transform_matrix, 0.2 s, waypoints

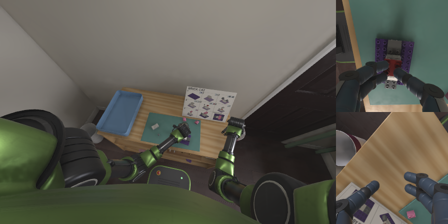R 521 -379 145, 0 0 -100, -77 64 0, 42, tips 0 -30 145, 12 29 146, -12 29 146. L 443 -39 91, -4 1 -100, 99 -15 -4, 8, tips 0 11 145, 12 -14 146, -12 -15 146. Base. Camera 100 12 984, 51 10 -85, 19 -98 0
right matrix: -0.638 -0.770 -0.003 0.521 -0.770 0.638 0.001 -0.379 0.001 0.002 -1.000 0.145; gripper: 0.042; thumb: 0.000 -0.030 0.145; index: 0.012 0.029 0.146; middle: -0.012 0.029 0.146
left matrix: 0.150 0.988 -0.037 0.443 0.989 -0.150 0.010 -0.039 0.005 -0.038 -0.999 0.091; gripper: 0.008; thumb: 0.000 0.011 0.145; index: 0.012 -0.014 0.146; middle: -0.012 -0.015 0.146
base: 0.000 0.000 0.000

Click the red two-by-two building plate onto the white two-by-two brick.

right matrix: -0.638 -0.770 -0.002 0.520 -0.770 0.638 0.001 -0.379 0.001 0.002 -1.000 0.145; gripper: 0.041; index: 0.012 0.028 0.146
left matrix: 0.115 0.993 -0.026 0.443 0.993 -0.116 -0.005 -0.039 -0.008 -0.025 -1.000 0.087; gripper: 0.000; thumb: 0.000 0.003 0.142; index: 0.012 -0.009 0.144; middle: -0.012 -0.009 0.144
